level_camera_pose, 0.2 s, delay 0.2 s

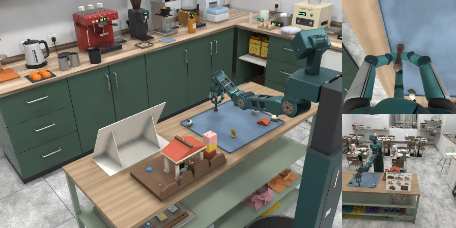R 258 1032 1996, 0 99 12, -2 12 -99, 10, tips 0 -14 151, 11 7 152, -11 6 152. Base. Camera 1111, -2 49 87, 100 4 0
R564758749500599512498512401010t500500500i500500500m500500500 B500500500

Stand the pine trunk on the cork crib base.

R564753749500599512498512401000t500506497i489493493m511494494
